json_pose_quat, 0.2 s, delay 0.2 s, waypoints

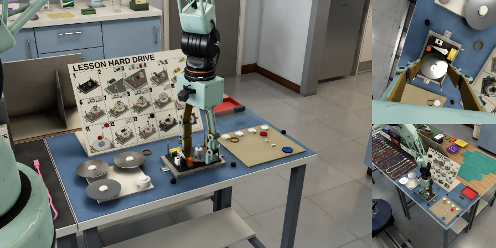R 761 158 36, 0 0 -100, 14 99 0, 93. Base. Camera -110 -517 665, 69 57 -44, 64 -77 0
{"arm": {"position": [0.761, 0.158, 0.036], "rotation": [0.000, -0.071, -0.997, 0.000], "gripper": 0.093}, "base": [0.000, 0.000, 0.000]}

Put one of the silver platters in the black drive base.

{"arm": {"position": [0.761, 0.158, 0.035], "gripper": 0.081}}
